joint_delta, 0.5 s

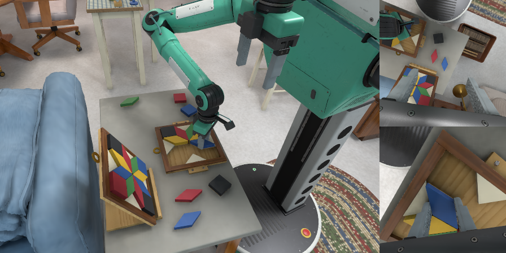R joints 67 39 -109 129 -127 78 -27, 352 -130 31, 0 -1 -100, 83 56 0, 37. L joints 117 33 -81 123 -59 95 -86, 391 79 464, 0 -1 -100, 0 100 -1, 79. Torso joints 657. Camera 712 411 724, -35 -63 -69, -90 44 5

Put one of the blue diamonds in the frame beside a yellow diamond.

R513503510516517513504495
